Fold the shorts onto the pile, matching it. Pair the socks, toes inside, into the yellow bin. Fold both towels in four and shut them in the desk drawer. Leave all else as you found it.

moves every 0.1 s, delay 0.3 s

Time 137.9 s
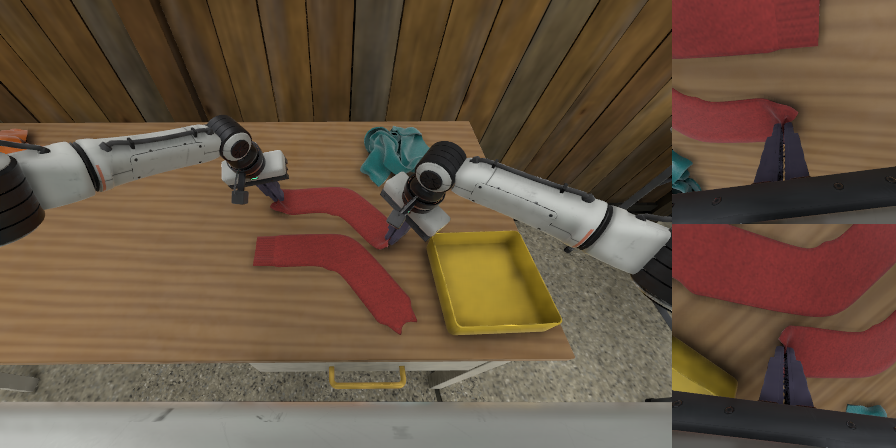C555 R537645340489598514438482576003e602572282 L467644371514594532402517491004e414556293 E500555

R500489486 L500489486500501500500
R499492484 L499491485
R499494482500501500500 L500494484499501499500
R499495482 L500496484e490495495
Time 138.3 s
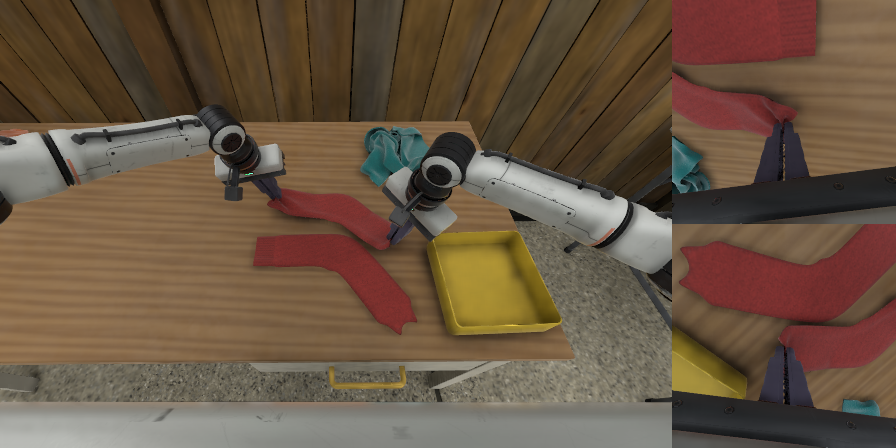C555 R536638335489598514438482577003e605571282 L467637366514594532402517491004e409552292 E500555

R499496482 L499497483e490494495
R499498481 L500497483500501500500
R499500481499501500500 L500499483
R499501482 L500501483
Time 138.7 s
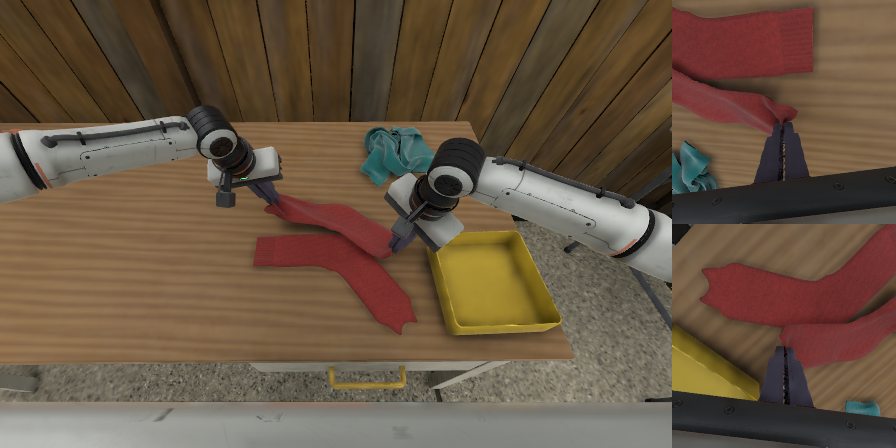C555 R536635327489598515439482577003e608570279 L467634359515594531402518493004e404550289 E500555

R498504482e505500496 L499505483499501500500
R498507482 L499507484
R499508484 L500509485
R499510484500501500500 L501510486500501500500
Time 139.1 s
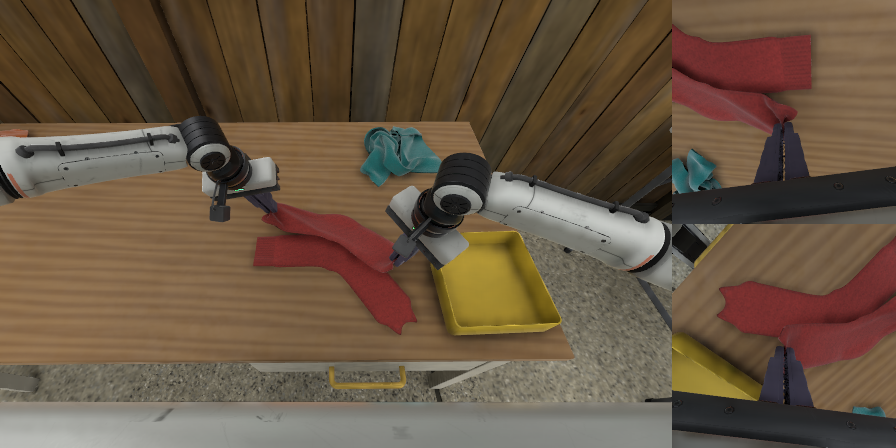C555 R536634319489598514440482578003e611571277 L467634352515594531402518493004e399549287 E500555

R499511484 L500511486
R499511485 L499511486
R499511485 L500511486
R499512485 L500512486500501500500e497502497
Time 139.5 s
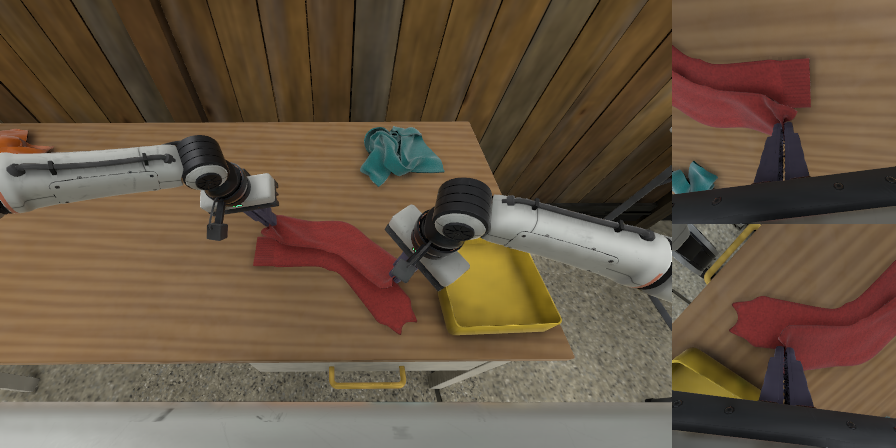C555 R535638311489598514440482578003e612573274 L467637345515594531402518495004e397551284 E500555

R500513486500501500500 L500513487
R499512487 L500512489
R499510489 L500510490
R500508493 L500508493
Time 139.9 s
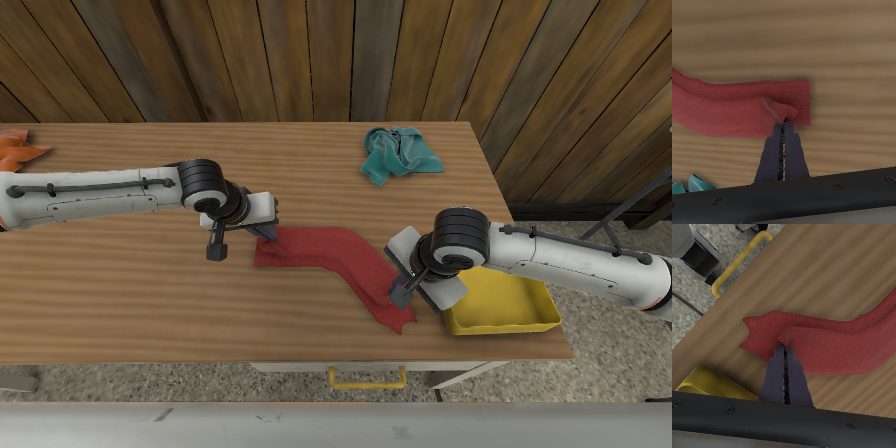C555 R534643304489598514441482578003e613575271 L466642339515594531402517495004e395552283 E500555

hold
R500501499
hold
L500500500
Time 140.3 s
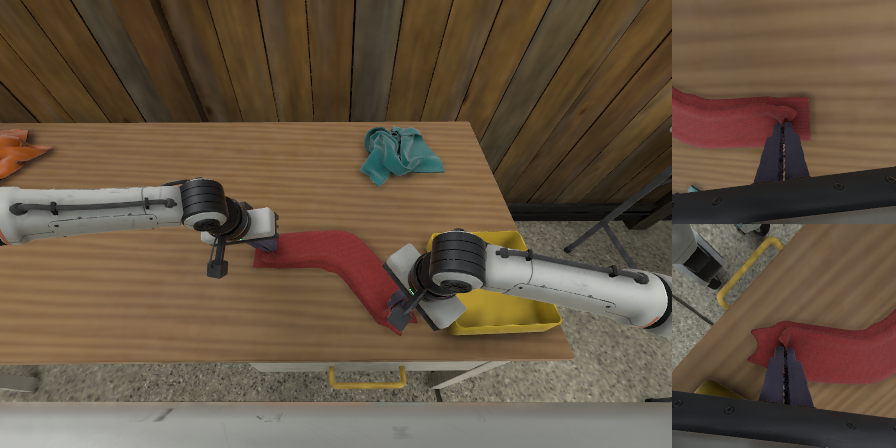C555 R534648300489598514441482579003e613578269 L466647334515594531402518496004e395555281 E500555

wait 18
R498501497 L500500496
R497500493500500500515 L499500493500500500514
R500500492 L496501494
R504500493500500500521 L493501497500500500520
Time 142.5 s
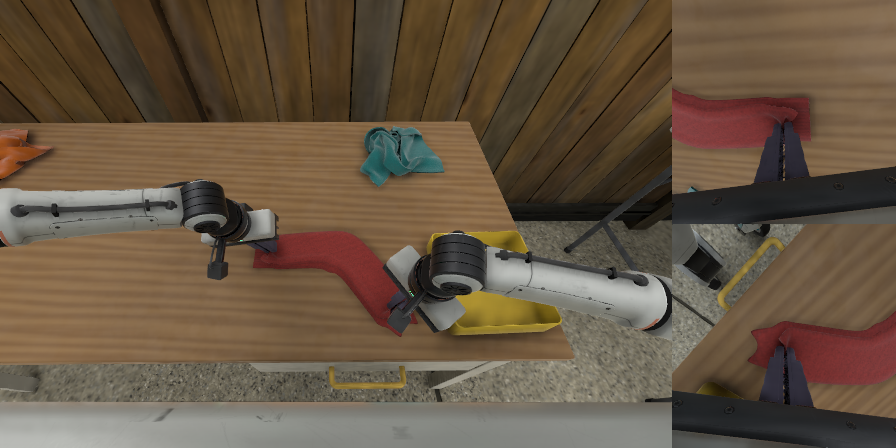C555 R534648300489598514441482579003e613578268 L466647334515594531402518496004e395555281 E500555

R505500493 L492500500
R504500494500500500521 L493499500500501500526
R504500494 L494499500
R504500494 L493500500
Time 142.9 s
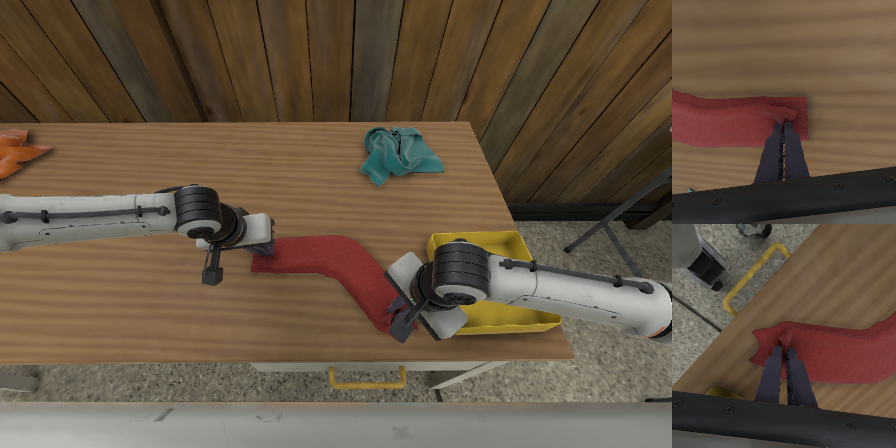C555 R535648296489598514441482579020e614578267 L464647332515594531402517496014e393555280 E500555

R504499494 L491500499
R505499493 L491500499
R506500492 L491500499
R506500492e506495497 L490500500
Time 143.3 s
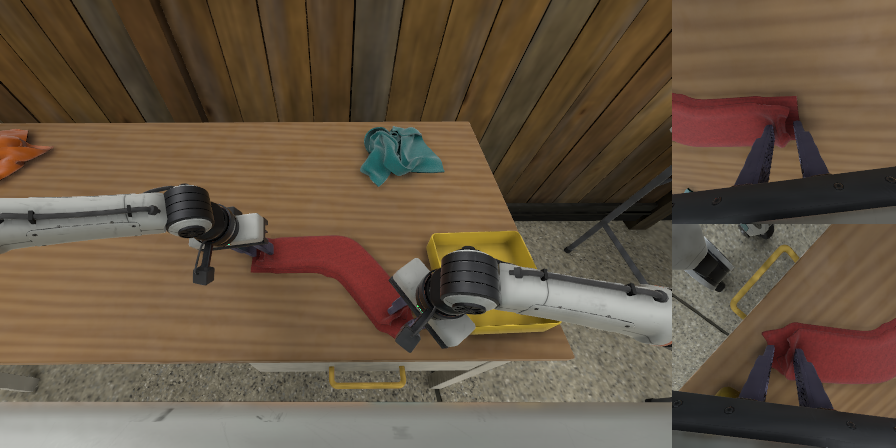C555 R536648294489598514441482579030e616578265 L461647332516594531402517496030e391554278 E500555

R505500492 L490499500
R506500492 L490499500
R506500491 L490500499
R505499492499500500504 L491499499500500500504
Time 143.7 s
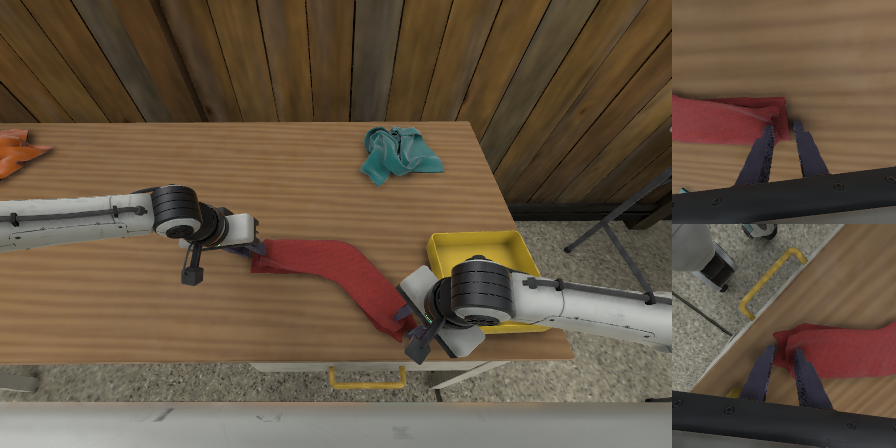C555 R539647290489598515441482579030e619576263 L457647332516594531402518496030e388553275 E500555

R503494496 L494494500
R501488499500500499512 L498487500499500500512e498491500
R500485501 L499479500497500501500e498486502
R499486502499501499511 L497474499495500501517e498484502
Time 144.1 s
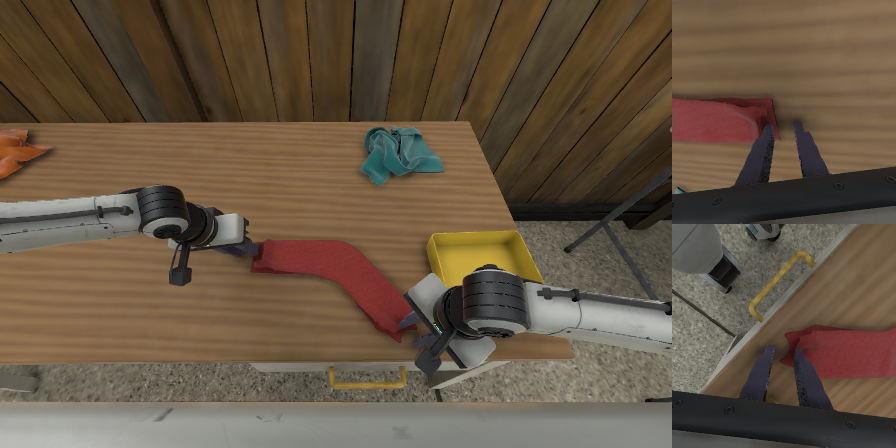C555 R541647287489598514441482579030e622575261 L453646331516594531402518496030e386552273 E500555

R499492504498501499500 L490475500492500502500
R497497507497500498504 L483478501489501503504
R495499510497500498500 L479482501489502503500
R494499512498500498503 L476485502490501502503
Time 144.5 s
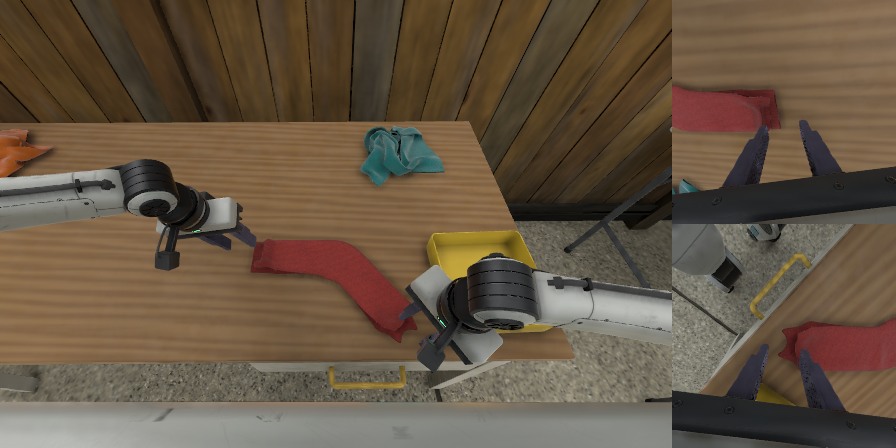C555 R541641287490599513442484580046e621573262 L451636331515596525401516496047e384547273 E500555

R494499512498501498500 L473489502490501502500
R494500512498501499500 L473492503491501502500
R495500510498500499500 L477495503494500502500
R497500508 L483497502496500502500
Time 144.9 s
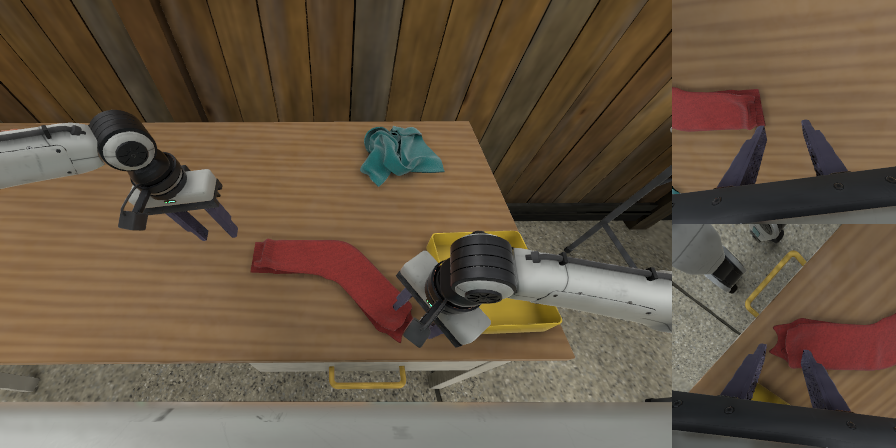C555 R539640292493599509441489580053e617574267 L441629332511599509401512495054e384542273 E500555

L491499501
hold
hold
R500502500500500500503 L500500500500500500500
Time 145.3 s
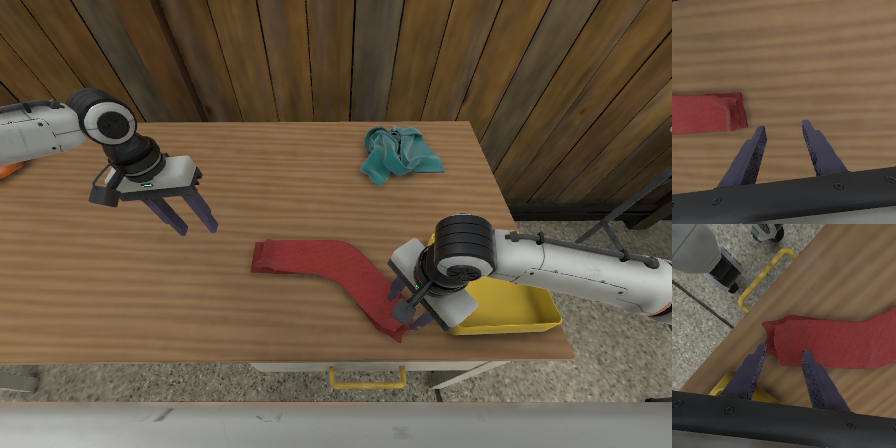C555 R537640296495600507442491581053e613575271 L432627333509600501401509495054e384541273 E500555

R500504499500500500504
R500506499
R500508498500500500506
R500509498
R499509499
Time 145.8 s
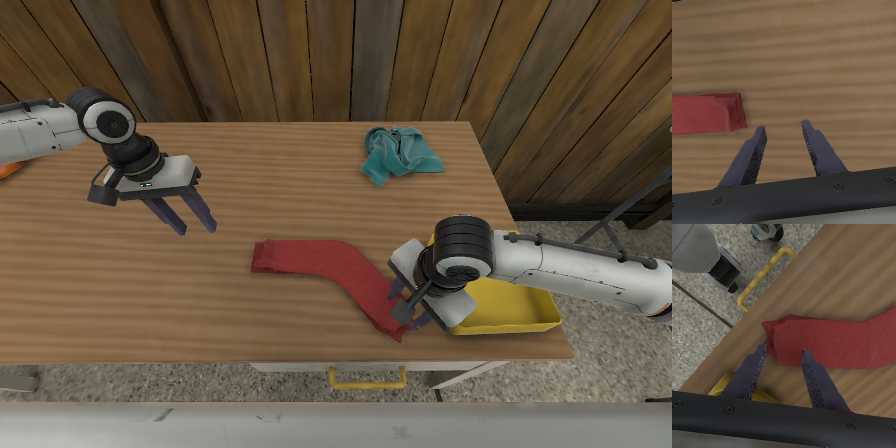C555 R537641296495600507442491581053e613575271 L432627333509600501401509495054e384541273 E500555

R499509499
R500509500
R500507500
R500505500
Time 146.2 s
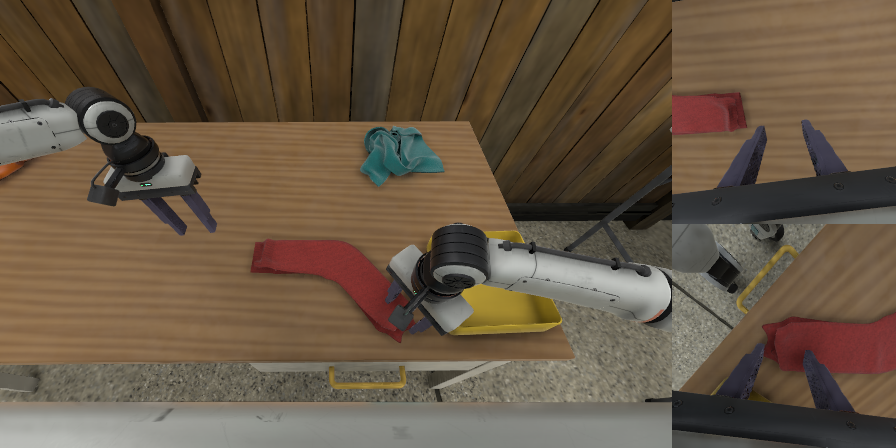C555 R537645295495600507442491581059e613577270 L432627333509600501401509495054e384541273 E500555

hold
hold
hold
hold
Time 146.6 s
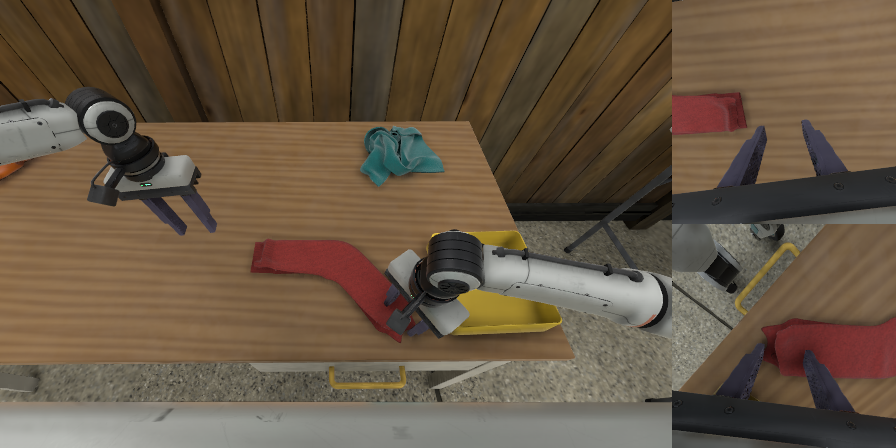C555 R537648295495600507442491581059e613578269 L432627333509600501401509495054e384541273 E500555

R500502500
R500503500
R500503499
hold
R500504500
R500503500
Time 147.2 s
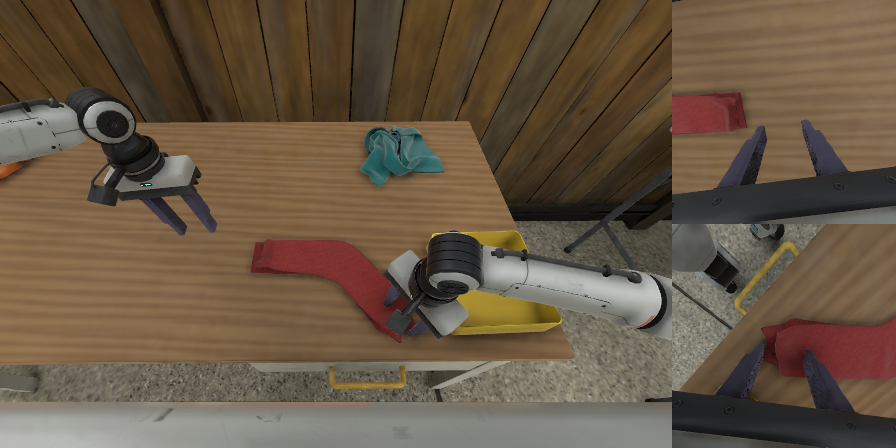C555 R537649295495600507442491581059e613578269 L432627333509600501401509495054e384541273 E500555

hold
R500503500500500501494
R499503501501500501500
R498502503501500501492
R497502504502500501500
R497502504502500502492
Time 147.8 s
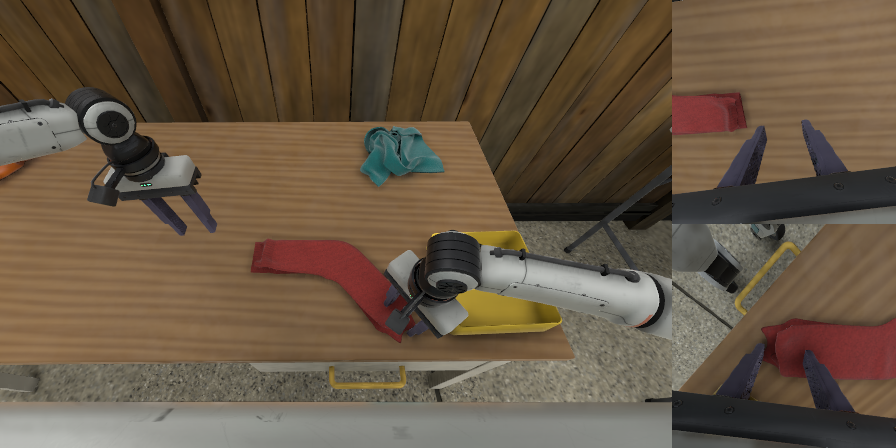C555 R537649295495600507442492581059e612578269 L432627333509600501401509495054e384541273 E500555

R497502503
R497503503502500502492
R497502504
R498502504503500502492
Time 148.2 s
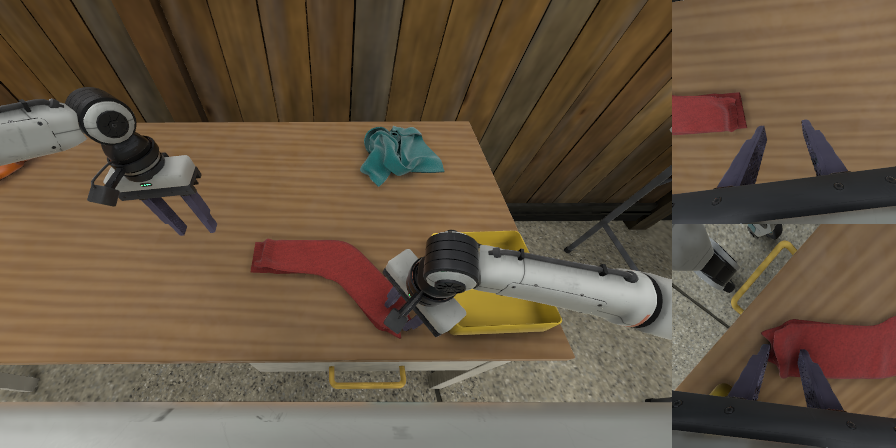C555 R536649296494599508442490581044e612579269 L432627333509600501401509495054e384541273 E500555

R497502504503499503500
R497502503503500503493
R497503504503500502500
R498503504503500502493
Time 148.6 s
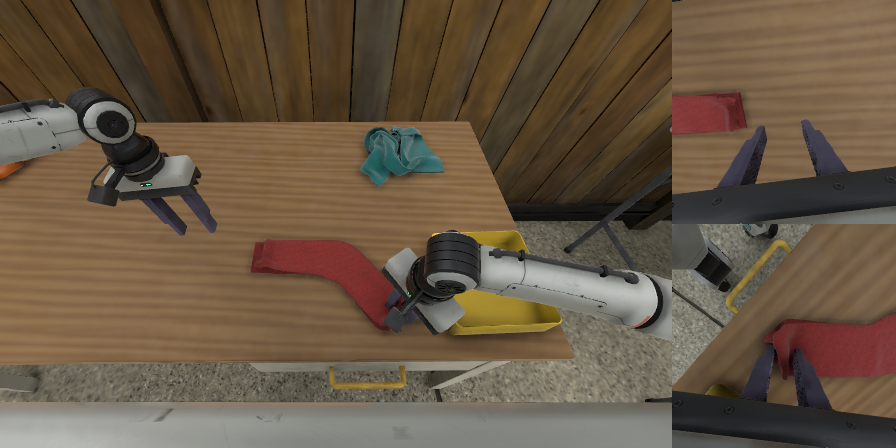C555 R535649297493599510442488580028e612579269 L432627333509600501401509495054e384541273 E500555

R498503503503500502500
R499502502502500502495
R499502502
R499502501500500500497
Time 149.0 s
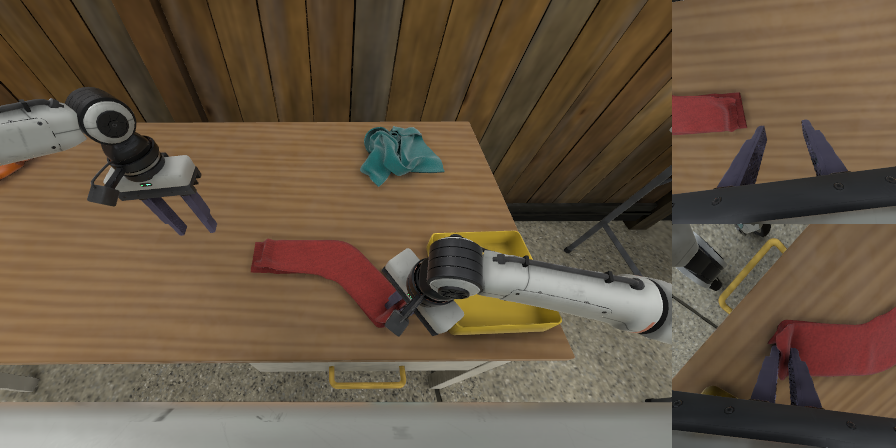C555 R534649299490598515442482579015e613579268 L432627333509600501401509495054e384541273 E500555

hold
R500502500500500500497
hold
hold
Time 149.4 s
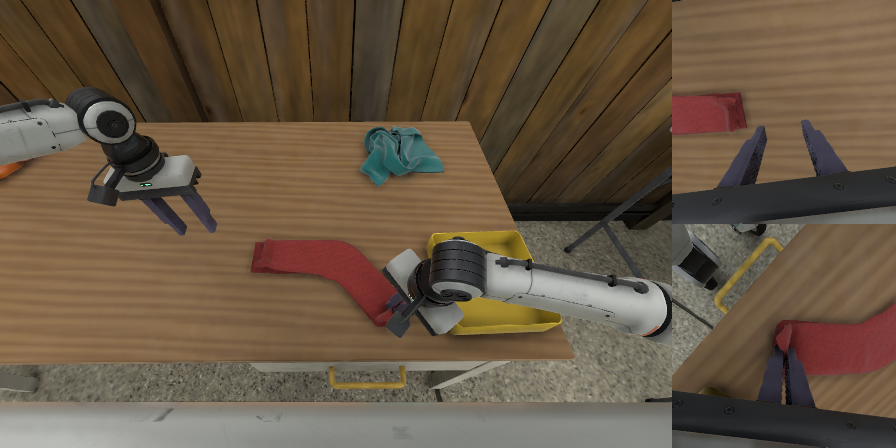C555 R534649299488598516442480579005e613579267 L432627333509600501401509495054e384541273 E500555

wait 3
R500503500
hold
R500502500
hold
hold
R500499501
R500495501
R499490502
R498487503
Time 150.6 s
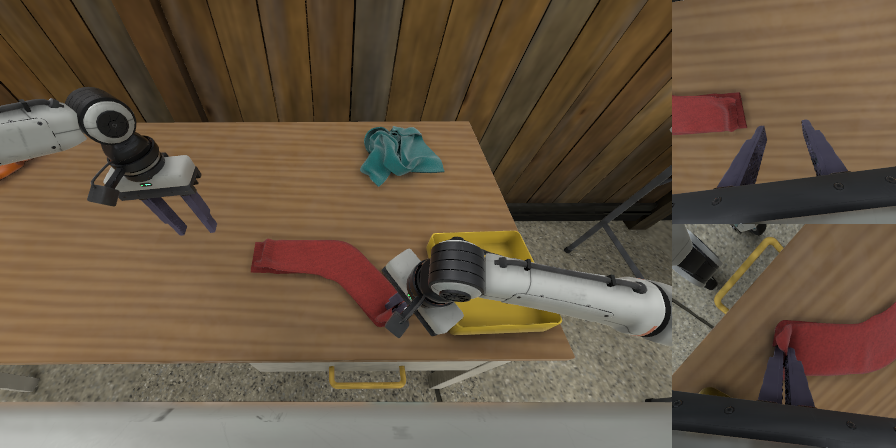C555 R534649299488598516442480579004e613579267 L432627333509600501401509495054e384541273 E500555

R497486503
R496486504499499499500
R495487505497498497500
R495488506496496496500
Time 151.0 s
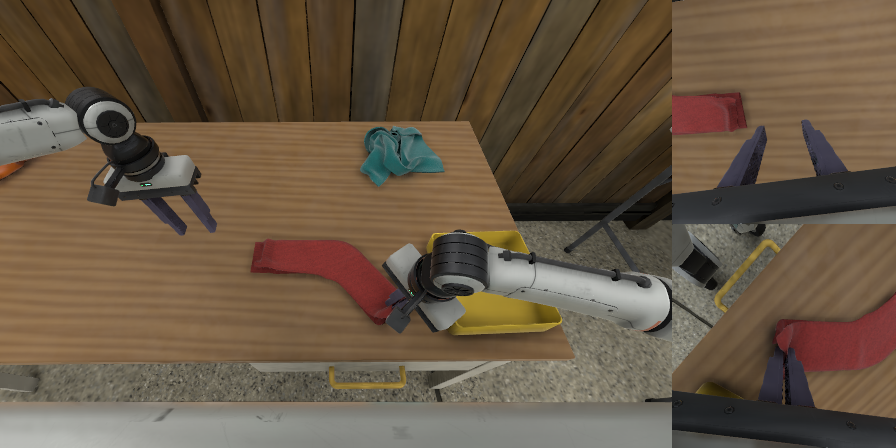C555 R533645300488598516442480579004e613578268 L432627333509600501401509495054e384541273 E500555

R495490506495496495500
R494491507495496495500
R493491508495496495500
R493492508496496495500
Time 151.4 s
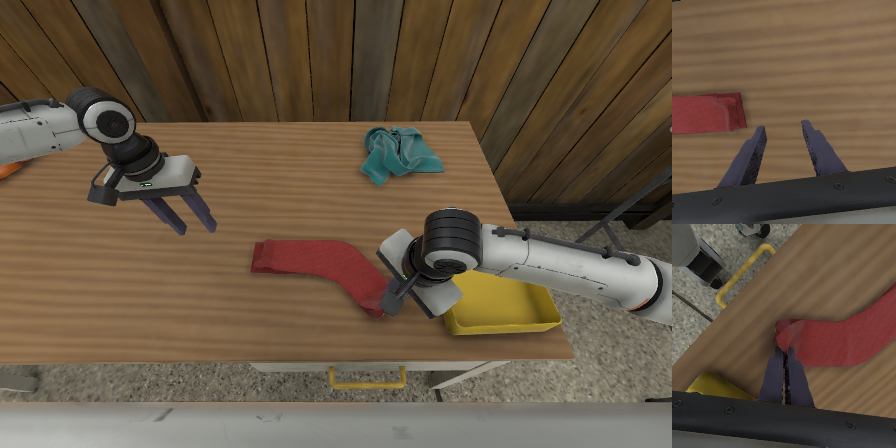C555 R531639302491599512439485578004e609577274 L432627333509600501401509495054e384541273 E500555

R492494509496496495500
R492495509496497496500
R494496507497498497500
R496497505499498498500
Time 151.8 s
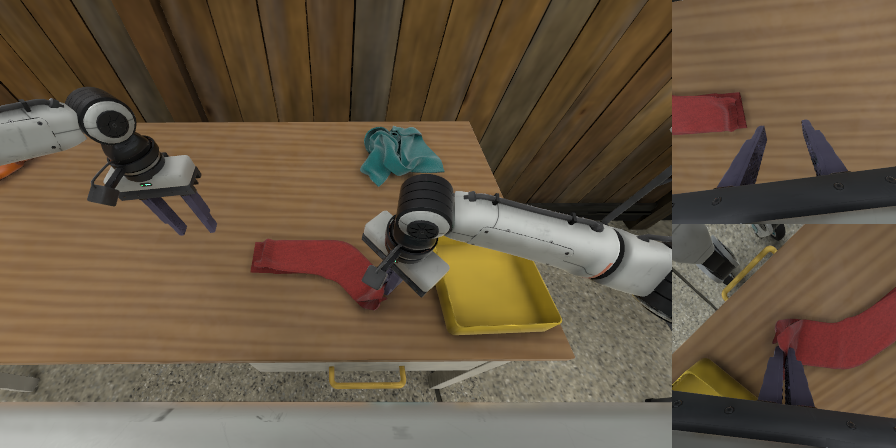C555 R528635306499600505434495575004e601575281 L432627333509600501401509495054e384541273 E500555

R497499503
hold
hold
R501500500499500500500
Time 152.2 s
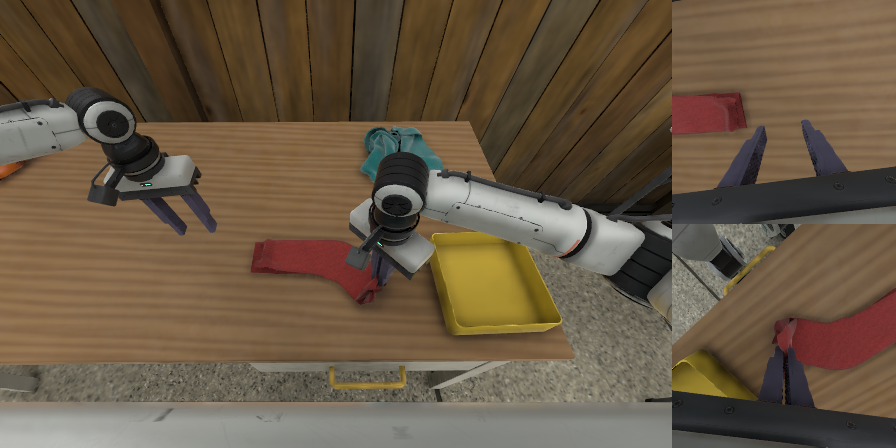C555 R526633309504600500431502572004e594574286 L432627333509600501401509495054e384541273 E500555

hold
R499500501
R497500503499498498500
R494500505498497497500
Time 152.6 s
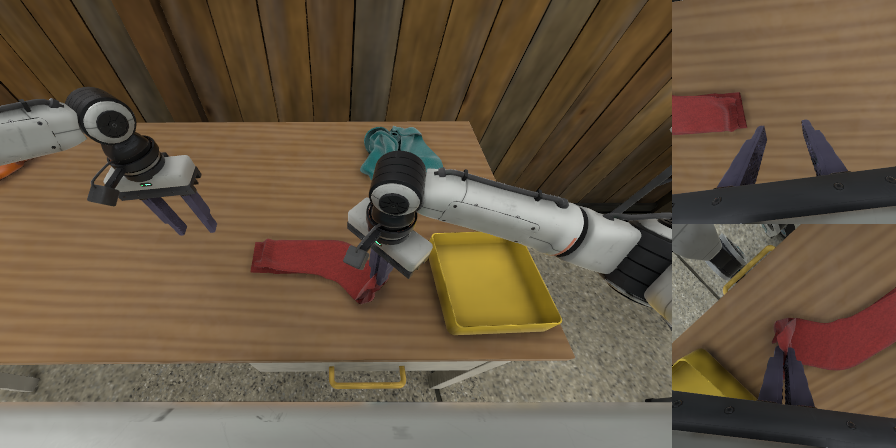C555 R525633309504600500431502572004e594574286 L432627333509600501401509495054e384541273 E500555

R492500507497496497500
R491500509496496496500
R490500509496495495500
R490500508496495495500
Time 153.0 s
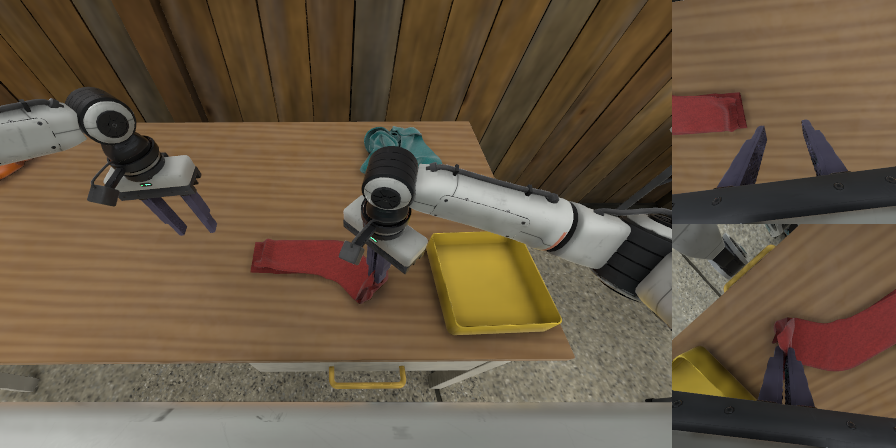C555 R524633310506600498429505570004e591573288 L432627333509600501401509495054e384541273 E500555

R490501508496495496500e478489511
R490501508495495496500e478484512
R489502508496495496500e477486510
R489503507497495497500
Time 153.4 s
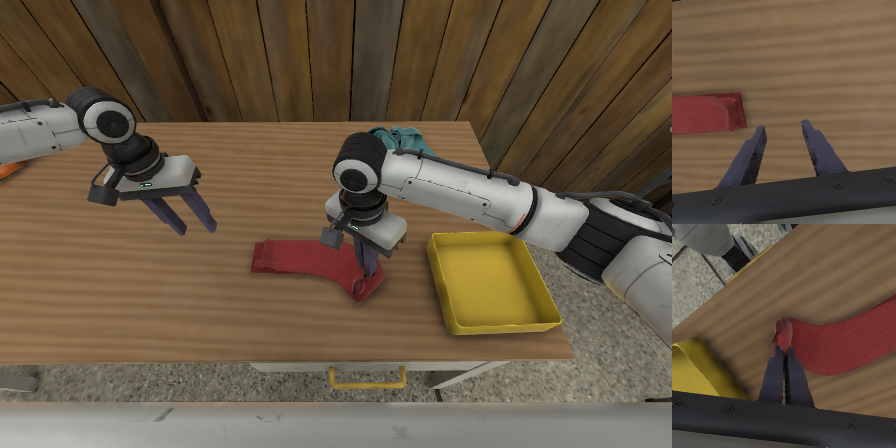C555 R520633314513599492425515565004e581571292 L432627333509600501401509495054e384541273 E500555

R490506506497496497500
R491508506497496497500
R492509505497496497500
R492510504497496497500
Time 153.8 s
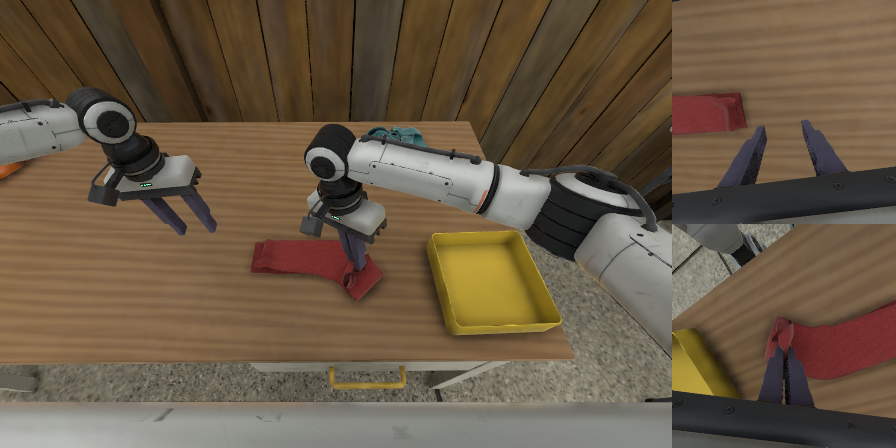C555 R515634317520597487422524558004e571566296 L432627333509600501401509495054e384541273 E500555

R493511504498496497500
R494512504499497498500
R494513504
R495512503500500500500
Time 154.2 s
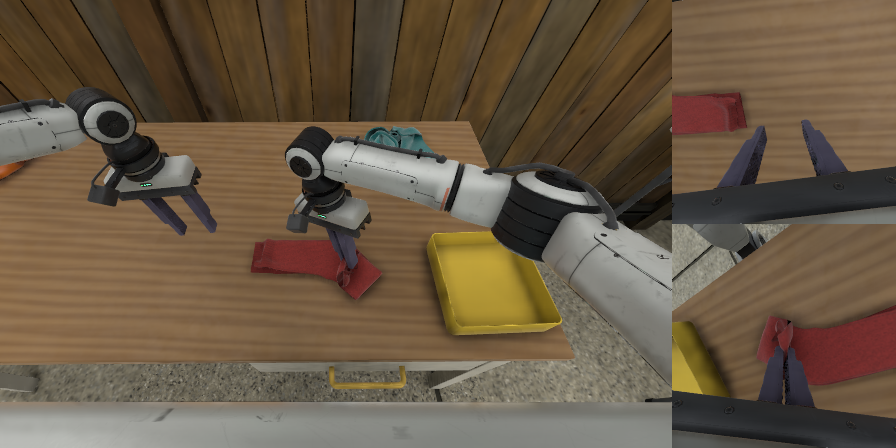C555 R511638320526595483420531552004e560566296 L432627333509600501401509495054e384541273 E500555

R497509502
R497505502500500500514
R495502503
R493500504502500503520
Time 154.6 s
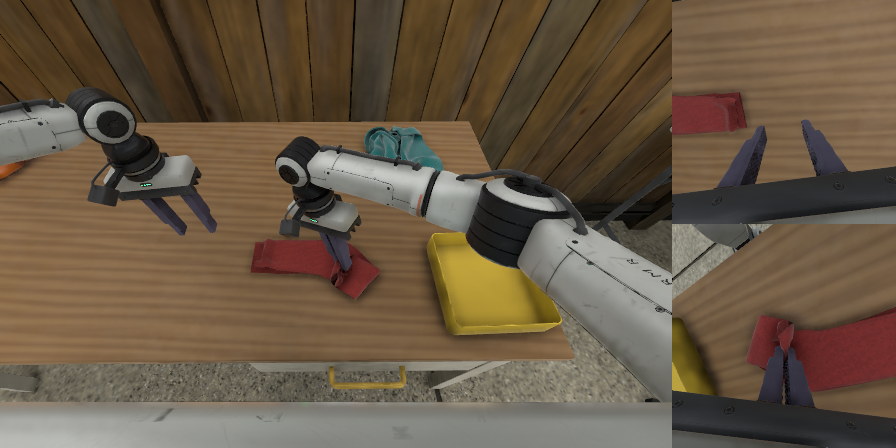C555 R509644321528594482420533549004e553567295 L432627333509600501401509495054e384541273 E500555

R492499505505500507500
R494500505507500511506
R494500504507500512500
R493499504505500509500
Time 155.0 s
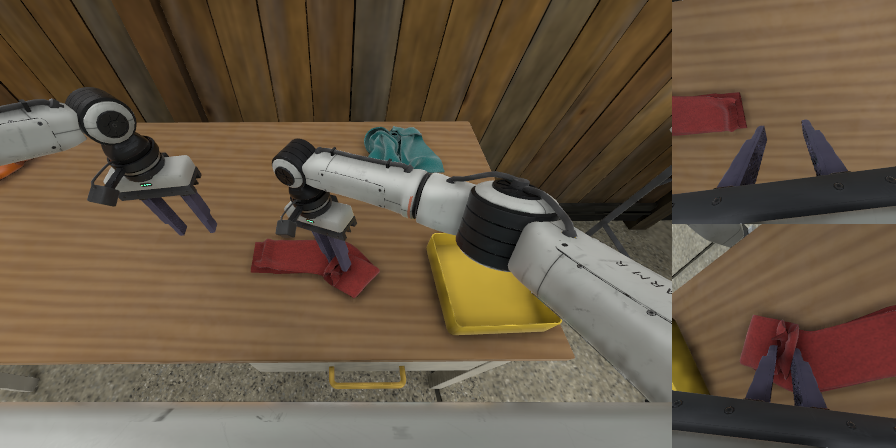C555 R507645322526595483419531550024e552567295 L432627333509600501401509495054e384541273 E500555

R491499505
R491500505
R491500505
R492500505
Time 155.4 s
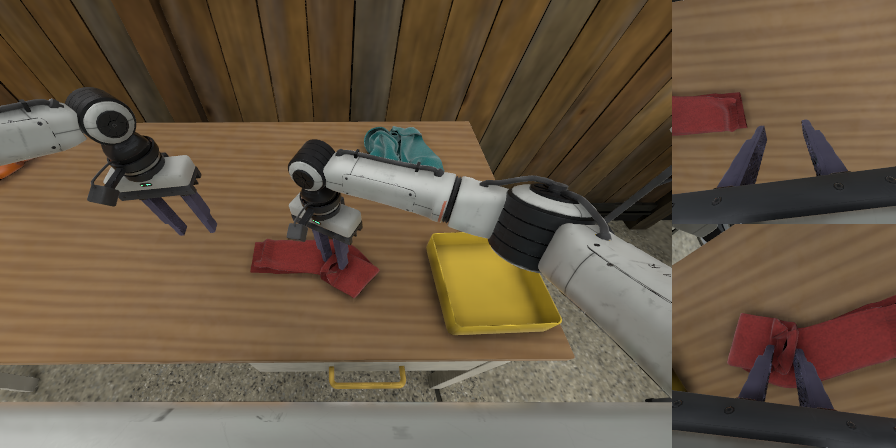C555 R503645325511599493416513552030e562569295 L432627333509600501401509495054e384541273 E500555

R492500505
R492500505
R491500505
R491500505
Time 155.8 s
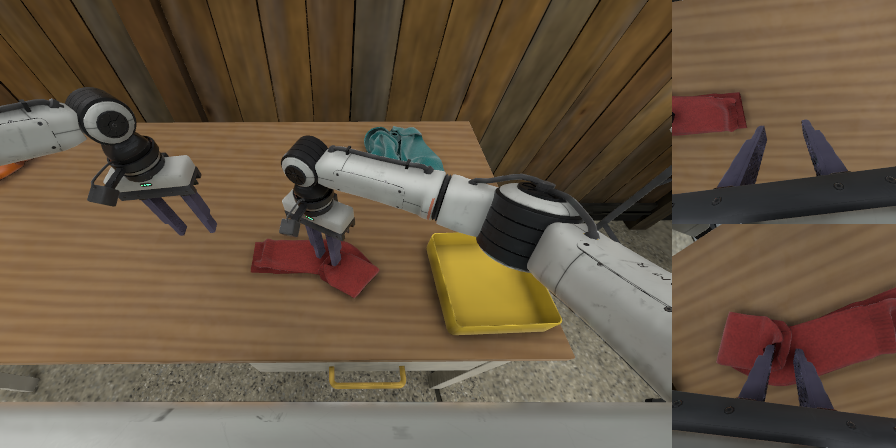C555 R500645327511599493416513552030e557569295 L432627333509600501401509495054e384541273 E500555

R492500505
R492500505
R492500506
R493500504
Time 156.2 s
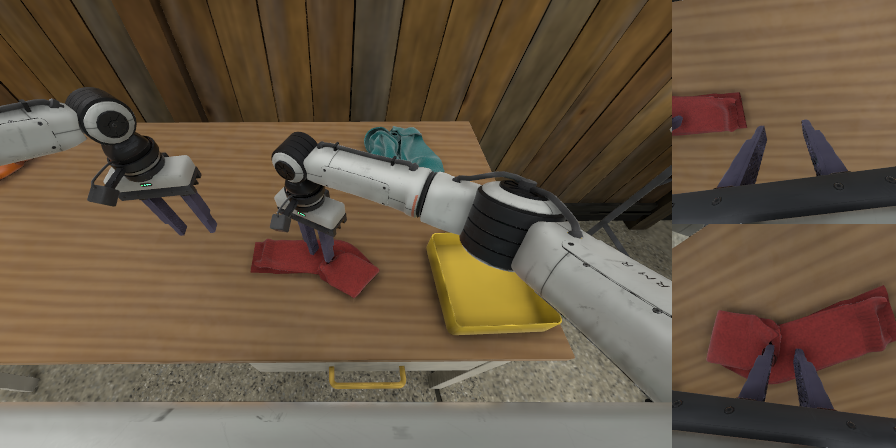C555 R496645329511599493416513552030e552568295 L432627333509600501401509495054e384541273 E500555

hold
hold
hold
hold
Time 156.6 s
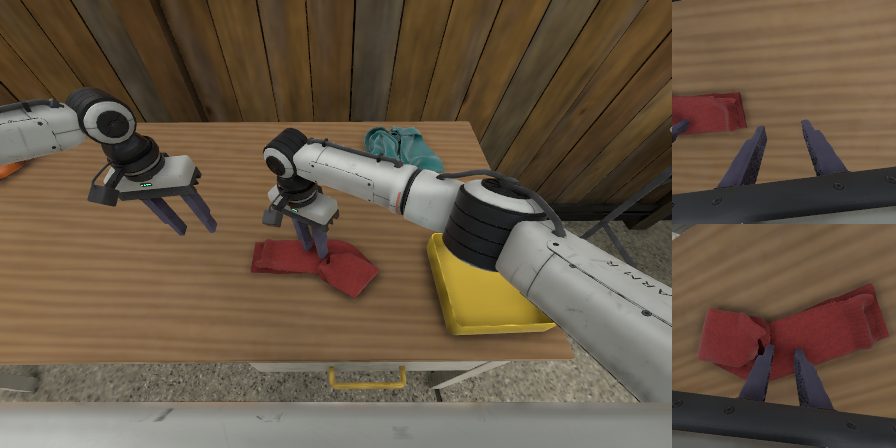C555 R492645331511599492416513552030e546566294 L432627333509600501401509495054e384541273 E500555

R498490502501500501503
R497479502501500501513e505489506
R498468502501499501500e507483509
R501461502501498501518
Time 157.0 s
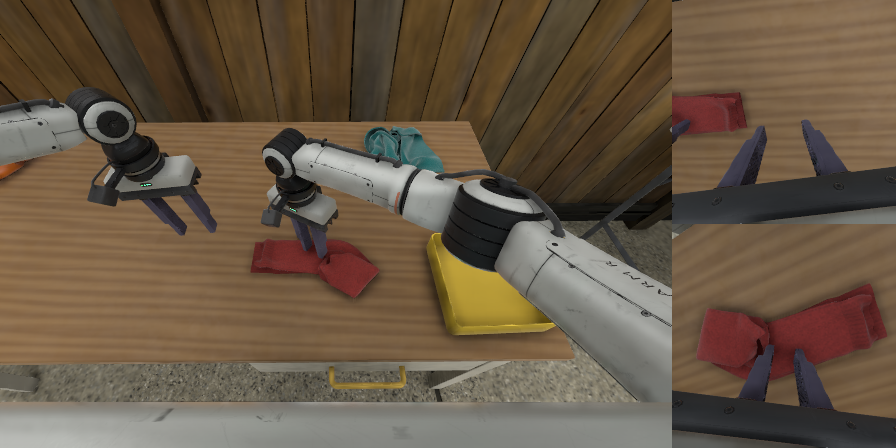C555 R492645331511599493415513552030e546566294 L432627333509600501401509495054e384541273 E500555

R511461501501498502500
R521465500500497502510
R531472501500496502500
R537478500501496502507
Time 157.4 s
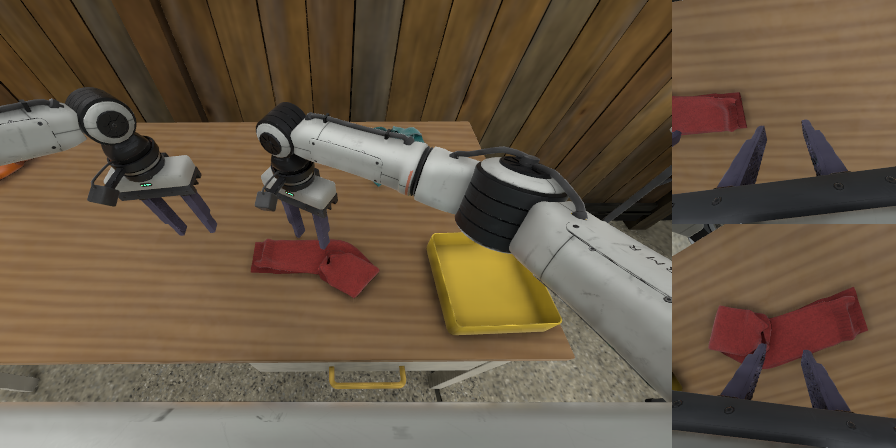C555 R492632332509599495414510551056e550560297 L432627333509600501401509495054e384541273 E500555

R540483500501497502500
R541487500500497501506
R542490499499497501500e541495494
R543492499500498501505e541494492
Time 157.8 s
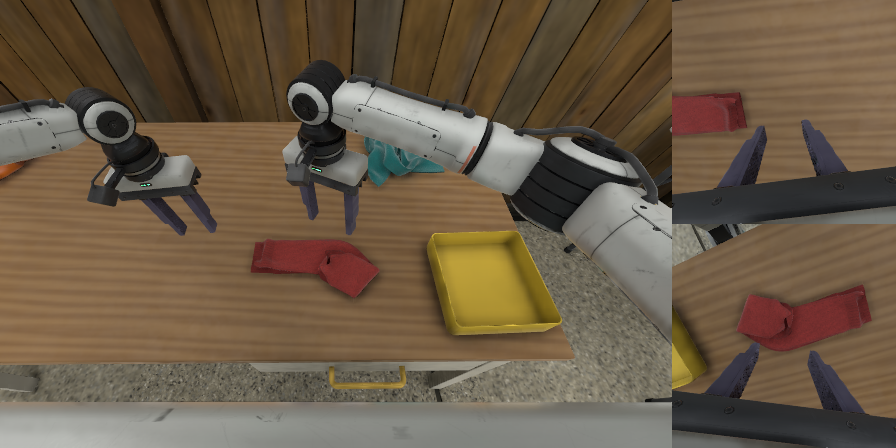C555 R504619332505600498412506546073e567557300 L432627333509600501401509495054e384541273 E500555

R543493500500498501500
R543494499500498501505
R544495499
R544496499500498500505
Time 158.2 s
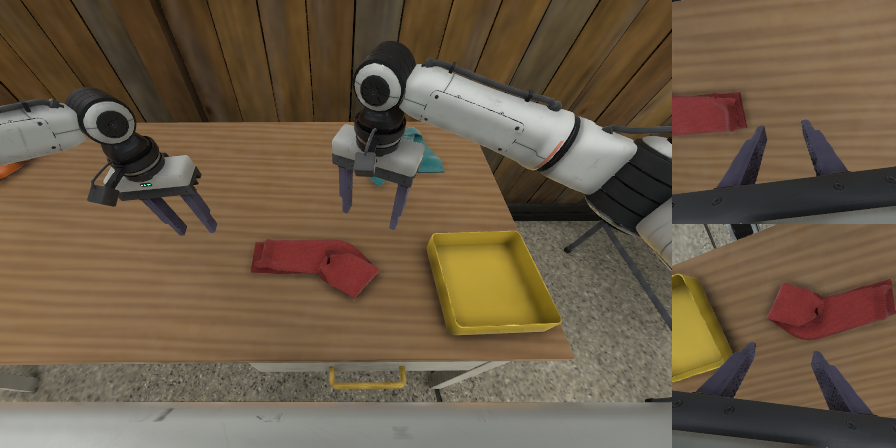C555 R523613332503600499410503543084e586555297 L432627333509600501401509495054e384541273 E500555

R543497498500498501500
R543498498500499501504
R543499499500499500500
R542499499500498500500
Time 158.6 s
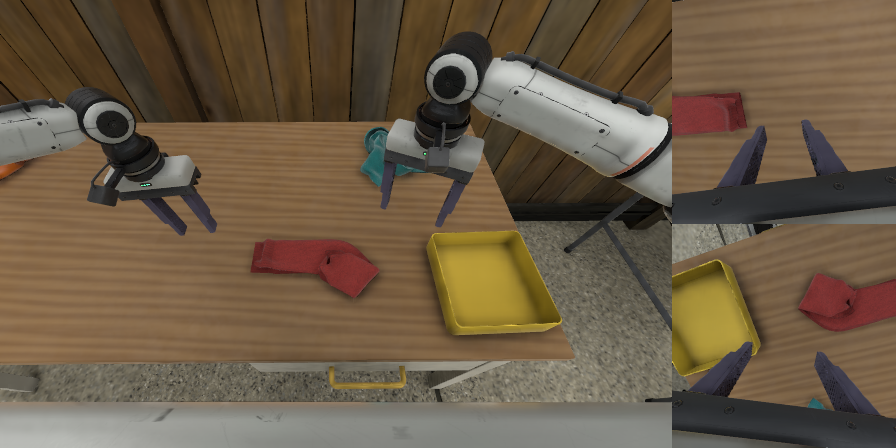C555 R542611332501600500408501540094e603555290 L432627333509600501401509495054e384541273 E500555

R534499499e522492482
R524500498
R512500500500500500500
hold
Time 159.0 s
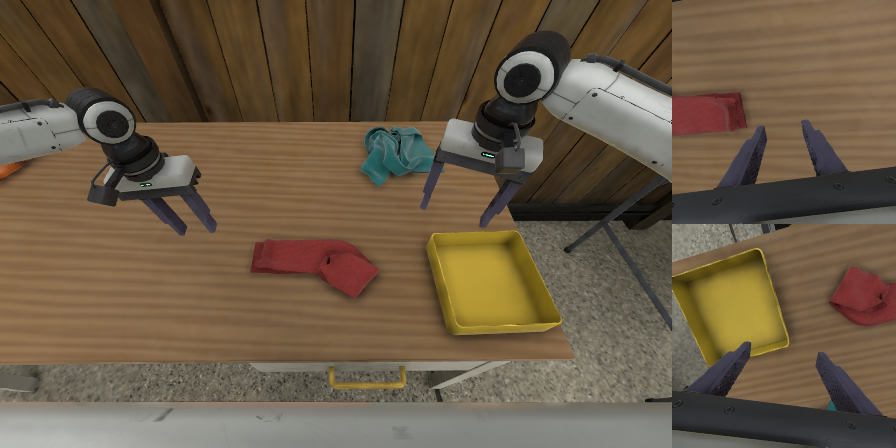C555 R562610332500600501407500538098e616553281 L432627333509600501401509495054e384541273 E500555

R501500500
hold
L502500500500500500503
L509500499
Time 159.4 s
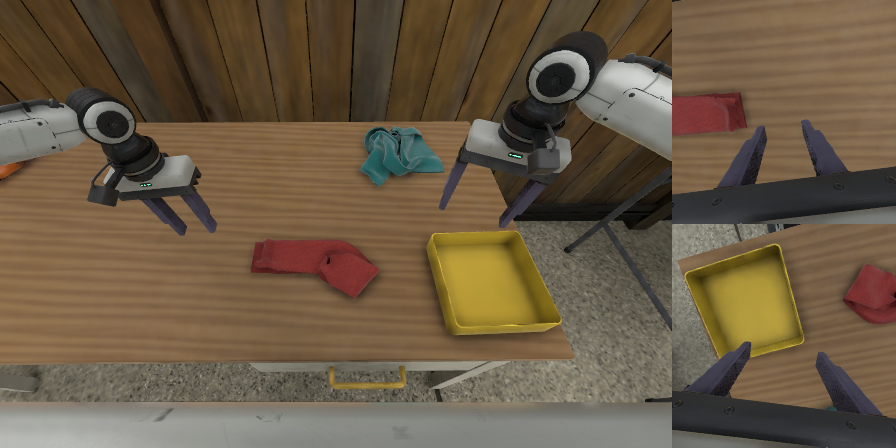C555 R568610331499600500407499537098e620552277 L432627333509600501401509495054e384541273 E500555

L518501497500500500505
L529503496500501501500
L537505495500501501504e516501517
L540507495500501500500e519501519
L539511495500501500503
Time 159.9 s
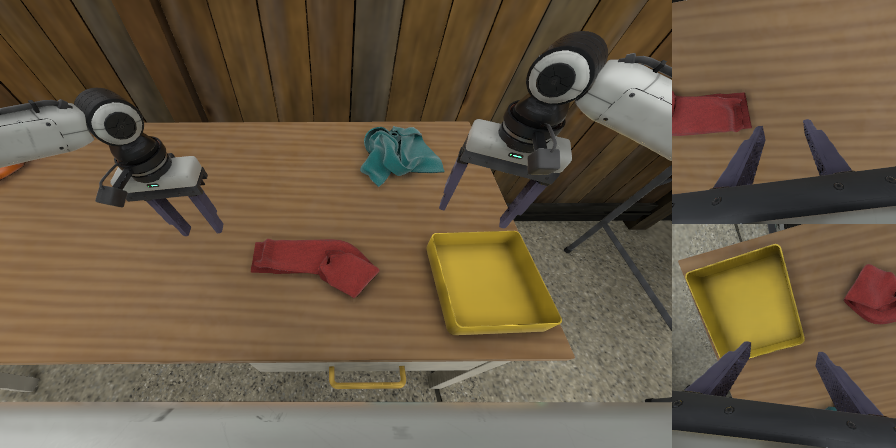C555 R568610331500600500407499537098e620552277 L436627332509600501401509495059e385541275 E500555

L535518496500501500500
L530523498500502500500
L519523499
L509520500500500500500
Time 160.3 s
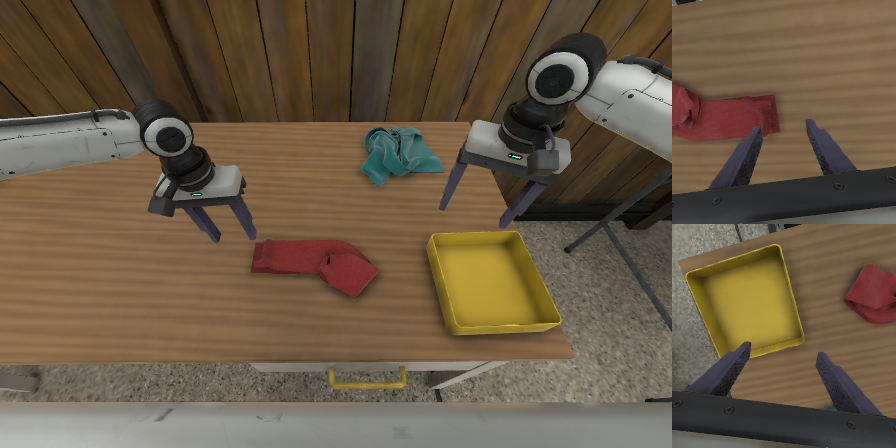C555 R568610331500600500407500537098e620552277 L453630330508600500400508496066e393542283 E500555

L503512500
hold
hold
hold
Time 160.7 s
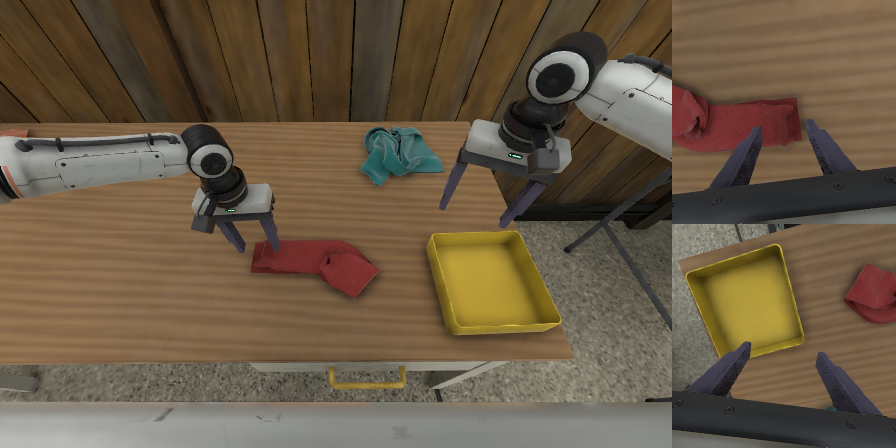C555 R568610331500600500407499537098e620552277 L462639329507600500400507498066e400548287 E500555

L500502500
L500504500
L500506500
L500507501
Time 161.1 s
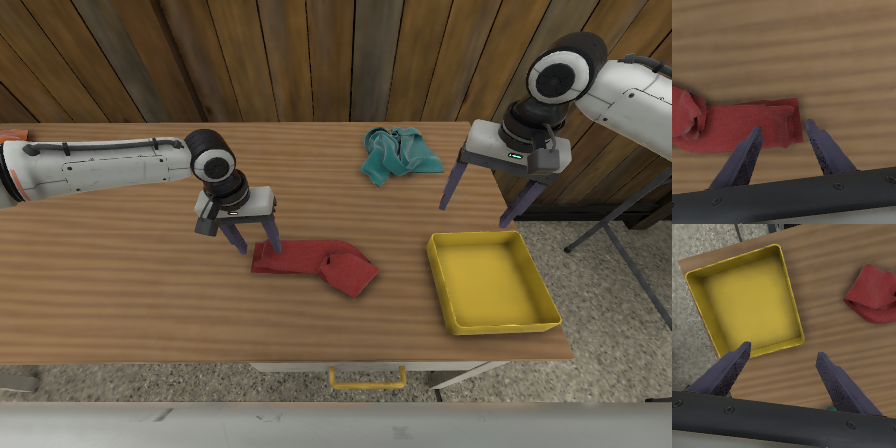C555 R568610331500600500407499537098e620552277 L463641330508600500400508498066e401549287 E500555

L500508501
L500508500
L500508500
L500508500
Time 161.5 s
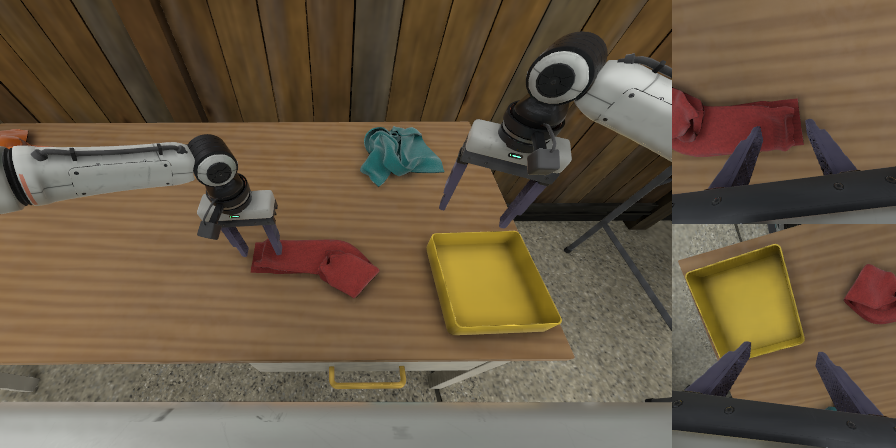C555 R568610331500600500407499537098e620552277 L463644330508600500400508498066e401550288 E500555

L500506500
L500504500
L500502500e501498501
L500501500
